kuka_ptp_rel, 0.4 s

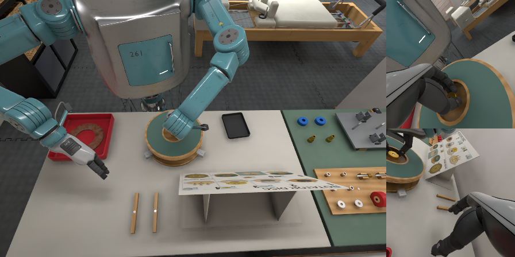R joints 69 77 -75 121 72 -48 13, 440 -285 144, 0 0 -100, 83 56 0, 84, tips 15 -3 124, 21 93 128, 4 98 125. L joints 95 -1 -117 68 -48 86 53, 379 15 83, 0 1 -100, 100 -9 0, 15, tips 19 -32 123, 23 -58 123, 8 -66 125. Torso joints 348. Base. Camera 789 -115 736, -50 25 -83, 40 92 3

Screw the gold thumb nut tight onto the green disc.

R: PTP_REL {A1 -0.15, A2 0.02, A3 -0.09, A4 -0.09, A5 -0.06, A6 0.21, A7 -0.07}
R: GRIP(84.1)
R: SET_index({index_x 0.0, index_y -0.9, index_z 0.0})
L: PTP_REL {A1 -3.10, A2 -1.27, A3 4.62, A4 -1.65, A5 -7.43, A6 6.05, A7 -3.89}
L: GRIP(0.1)
L: SET_thumb({thumb_x 9.7, thumb_y -4.5, thumb_z -0.5})
L: SET_index({index_x -1.2, index_y 6.0, index_z -0.6})
L: SET_middle({middle_x -1.0, middle_y 1.4, middle_z 0.9})
SET_torso({t1 1.0})
